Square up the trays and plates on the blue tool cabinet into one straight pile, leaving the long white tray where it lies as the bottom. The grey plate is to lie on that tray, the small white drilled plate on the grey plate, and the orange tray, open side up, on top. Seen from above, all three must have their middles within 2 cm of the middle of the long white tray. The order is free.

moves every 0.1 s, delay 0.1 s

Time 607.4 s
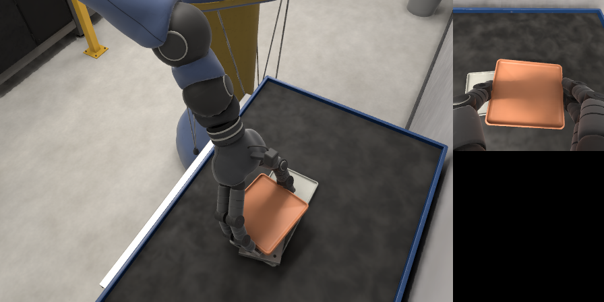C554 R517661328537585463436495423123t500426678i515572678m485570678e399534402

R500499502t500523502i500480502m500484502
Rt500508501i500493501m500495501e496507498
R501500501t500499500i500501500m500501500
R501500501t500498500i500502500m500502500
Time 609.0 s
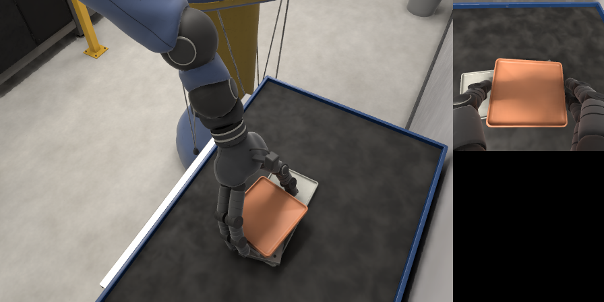C554 R517665328535585461433494426142t500417677i515581678m485581678e400536400

Rt500512500i500488500m500489500
Ri500488500m500489500
Rt500508500i500496500m500496500
Rt500501501i500499501m500497501
Rt500514503i500489502m500487502
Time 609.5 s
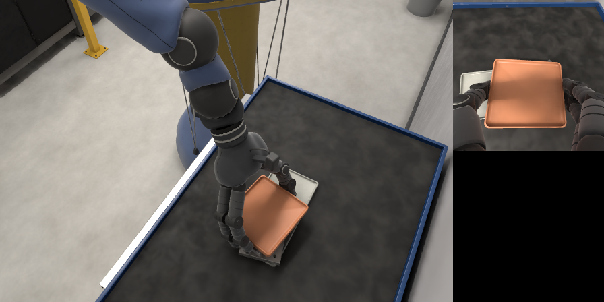C554 R517665328535585461433494426128t500424677i515573678m485575678e400536400

Rt500526503i500479502m500477503
Rt500530503i500477502m500476503
Rt500532501i500475501m500473502
R501497501m500473501
R501495501i500475501
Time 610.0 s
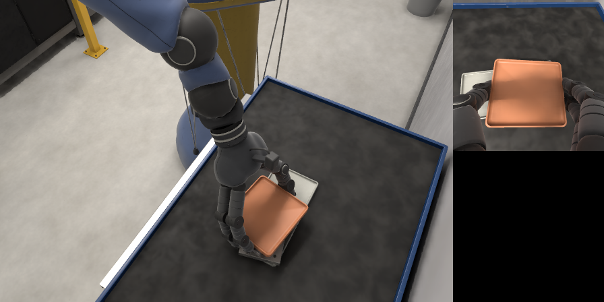C554 R517665328535585461433494426125t500426678i515571679m485574679e400536400

R501491501
R501488502500499500500
R501488501500495500500
R501490499500491500500
